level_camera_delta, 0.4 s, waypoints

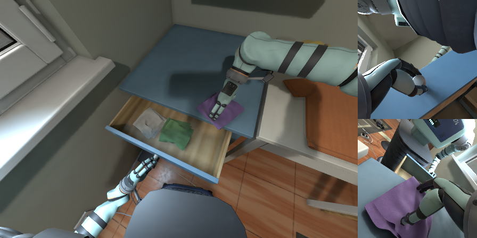R 138 395 240, -1 100 -1, -67 -2 -74, 77, tips 12 -5 104, 18 84 105, 3 84 105. L -127 486 62, 74 14 66, -10 99 -10, 26, tips 13 -22 105, 18 -59 105, 4 -63 105. Base. Head 9 41. Camera 1148, -5 89 46, 100 6 0

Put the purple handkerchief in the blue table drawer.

R496500494500476500499t500500501m500500500 L499500500500500500485t500479493i498515495m501507498 B500500500
